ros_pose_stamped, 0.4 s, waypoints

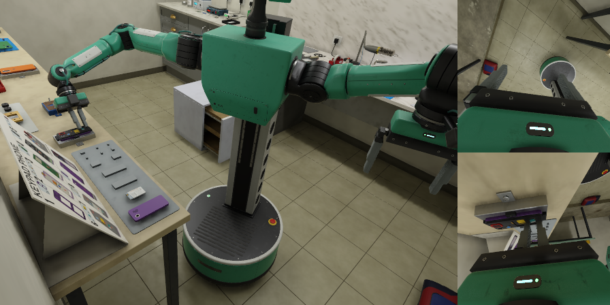R 405 -537 910, 25 64 -73, -94 34 -2, 14. L 512 496 1191, 0 0 -100, 0 -100 0, 110. Base. Camera 1050 346 1521, -75 -30 -58, -43 90 9
right_pose: {position: {x: 0.4048, y: -0.5372, z: 0.9097}, orientation: {x: -0.536, y: 0.760, z: 0.202, w: 0.306}}
right_gripper: {position: 0.0138}
left_pose: {position: {x: 0.5123, y: 0.4963, z: 1.1910}, orientation: {x: 1.000, y: 0.000, z: -0.001, w: 0.000}}
left_gripper: {position: 0.1100}
base: {forward: 0.0000, left: 0.0000, turn_left: 0.000}

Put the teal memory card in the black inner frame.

right_pose: {position: {x: 0.4052, y: -0.5367, z: 0.9217}, orientation: {x: -0.536, y: 0.760, z: 0.203, w: 0.308}}
left_pose: {position: {x: 0.5123, y: 0.4964, z: 1.1910}, orientation: {x: 1.000, y: 0.000, z: 0.000, w: 0.000}}
base: {forward: 0.0000, left: 0.0001, turn_left: 0.000}
